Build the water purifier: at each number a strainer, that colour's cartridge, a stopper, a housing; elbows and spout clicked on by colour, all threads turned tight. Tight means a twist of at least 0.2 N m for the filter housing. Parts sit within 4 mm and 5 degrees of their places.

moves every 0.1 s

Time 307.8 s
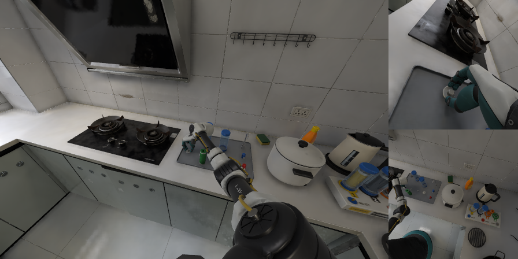C536 R496658413500600500415500552022t515529624i524565626m506565625r490540566l478539559e536606325 E455534

hold
Rt500505500i500494500m500495500
hold
Rt500505500i500494500m500495500
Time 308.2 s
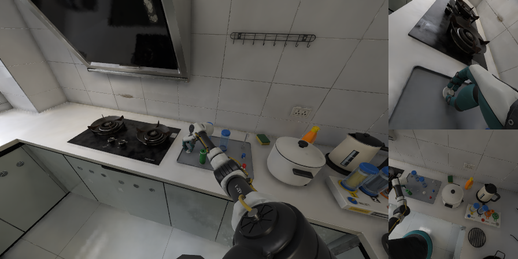C536 R496658413500600500415500552015t515531625i524561626m506561625r490540566l478539559e536606325 E455534

Rt500500499i500499499m500495500
Rt500499500m500495500
Rt500499500m500495500
Rt500504499i500497500m500499499
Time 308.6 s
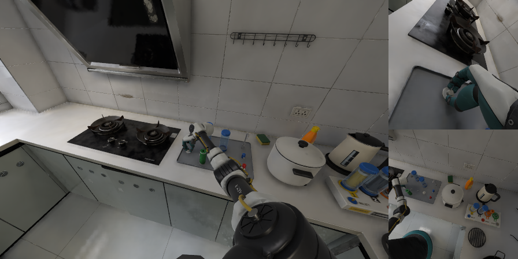C536 R496658413500600500415500552013t515531625i524560625m506556626r490540566l478539559e536606325 E455534

Rt501511497i499494499m500497498r500501498l501500498
Rt501517495i499491498m499494496r500500497
Rt501517495m499492496l501500497
Rt501513496i499494498r500500497
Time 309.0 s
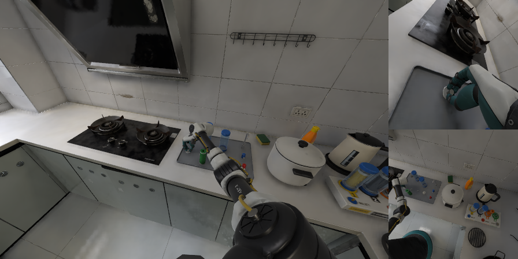C536 R496658413500600500415500552007t515535624i524558625m506557625r490540563l479539557e536606325 E455534

Rt501509497i499495498m500494497r500500497l501500497
R500496498m500495498r500500497
R500493498t500509497r500500497l500500498
R500488498r500500497l500500498
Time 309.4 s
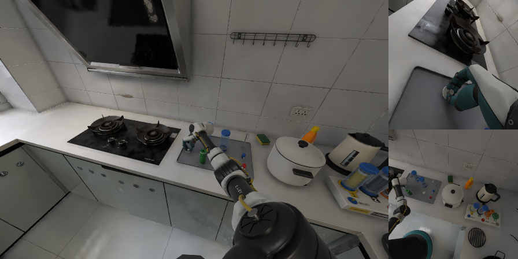C536 R496657413500600500415500552008t515534624i524557625m506556625r491540560l479539554e537606325 E455534

R500485498
R500479499r500501498l500501498
R501471499
R500460499
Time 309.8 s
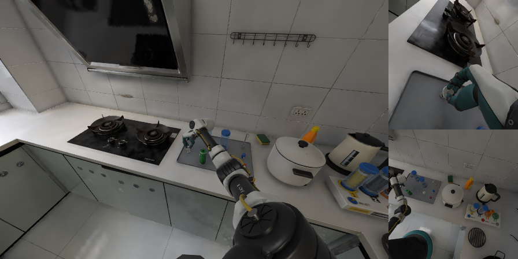C536 R496649413500600500415500552008t515534624i524557625m506556625r491541557l479540552e539605326 E455534

R500450498r499501499l500501499
R500442498
R500438498
R500439498r500501499l500501499
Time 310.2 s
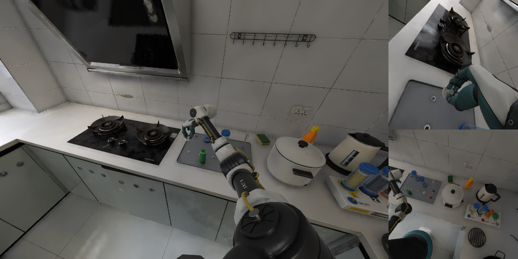C536 R496628413500600500415500552008t515534624i524557625m506556625r490541557l478541551e542600329 E455534

R500439498
R500439498
R500439498
R500442499
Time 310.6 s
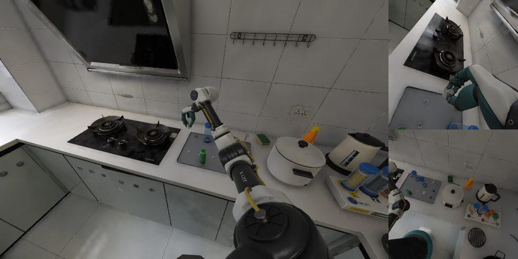C536 R496605413500600500415500552008t515534624i524557625m506556625r490542556l478542551e540592333 E455534

R501450499
R500464498
R500481498
hold
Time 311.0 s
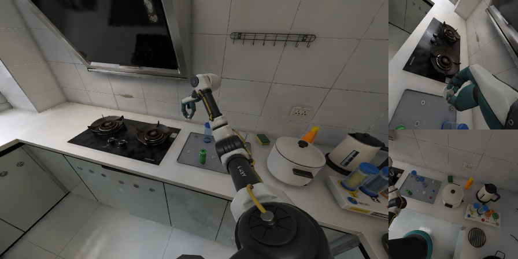C536 R496594413500600500415500552008t515534624i524557625m506556625r490542556l478542551e536586337 E455534

hold
R500498498
hold
Ri498494498m500496498r500501500 B500499498
B500496492
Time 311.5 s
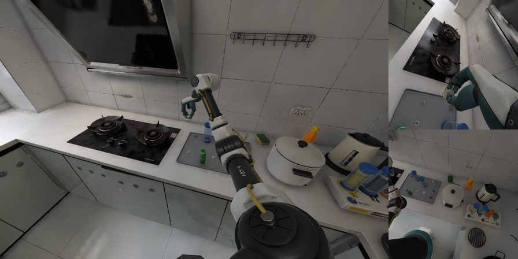C536 R496594413500600500415500552008t515534624i524557625m506556625r490542556l478542551e536585337 E455534

B500492482
B499487472
B499483463
B499479455
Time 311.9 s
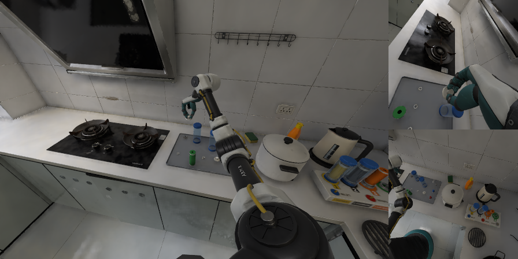C536 R496594414500600500415500552008t515534624i523557625m506556625r490543556l478542551e534585337 E455534

B498476447
B497473440
B497470433
B497467427
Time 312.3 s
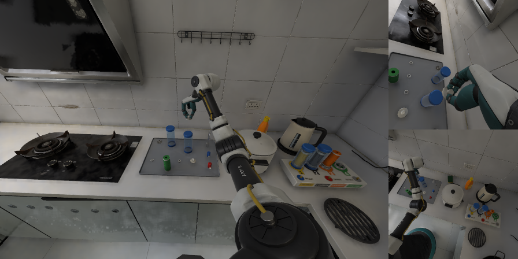C536 R496594413500600500415500552008t515534624i523557625m506556625r490543556l478542551e532585336 E455534

B497465423
B496463419
B496462416
B496461415
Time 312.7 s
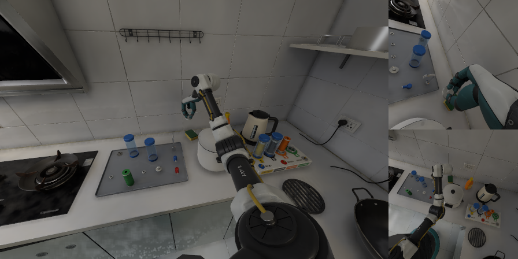C536 R496594413500600500415500552008t515534624i523557625m506556625r490543556l478542551e532585336 E455534

B496462416
B496462416
B496464419
B496464421
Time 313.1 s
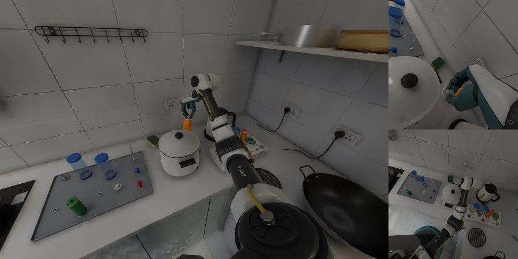C536 R496594413500600500415500552008t515534624i523557625m506556625r490543556l478542551e531586336 E455534

B497466425
B497469431
B498472437
B498475444
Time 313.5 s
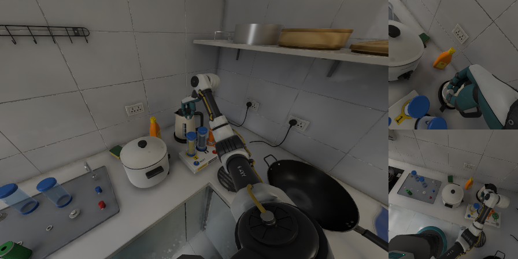C536 R495594413500600500415500552008t515534624i523557625m506556625r490543556l478542551e532586336 E455534

B498478452
B499482461
B499486470
Rt499509498i499493498m500497499 B500491479
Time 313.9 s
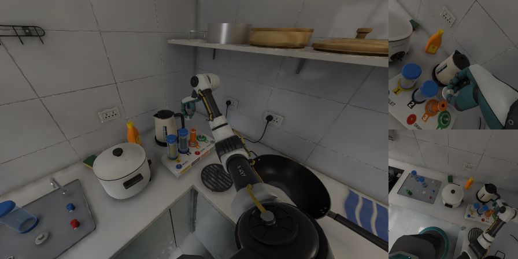C536 R495594413500600500415500552008t515534624i523557625m506556625r490543556l478542551e534586336 E455534

B500495489
hold
Rt501510497
hold
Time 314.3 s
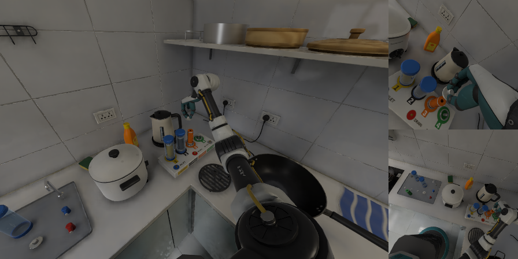C536 R495594413500600500415500552008t513534624i524556625m506557625r490543556l478542551e536586337 E455534

hold
hold
R502510503t503510497m500496498
R503524507500499500500
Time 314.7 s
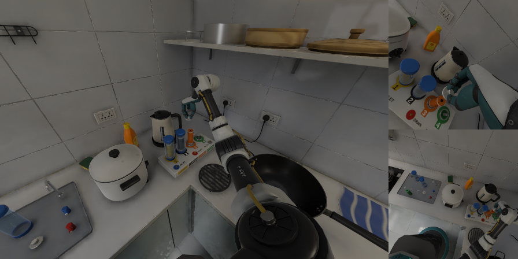C536 R496596414500600500415500552008t514534624i524556625m506557625r490543556l478542551e536586337 E455534

R504540513
R505546516500499500500
R505542514501499500500
R504531510501499500500t502512496i498493497
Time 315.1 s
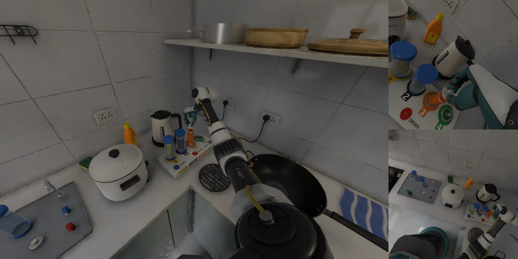C536 R498613420500600499414500551008t514534624i524557625m506557625r490543556l478542551e535588335 E455534

R503516504t503513496i498492497m500495498
R501505501t502510497i498494497m500496499
R500499498
hold
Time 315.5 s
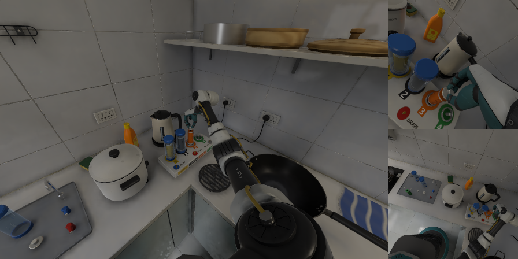C536 R498616421500600500414500551008t514534624i523557625m506557625r490543556l478542551e534588336 E455534

hold
R500500498
R501503497
R501506497
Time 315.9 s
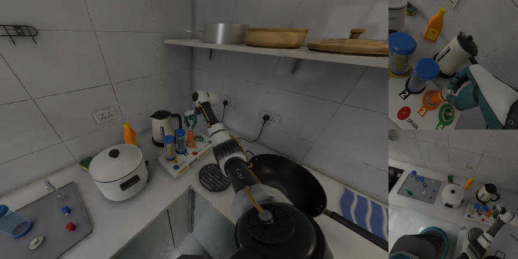C536 R498618421500600500414500551008t514534624i523557625m506557625r490543556l478542551e534589335 E455534

R501506497
R500505498
R500504498
R500502498
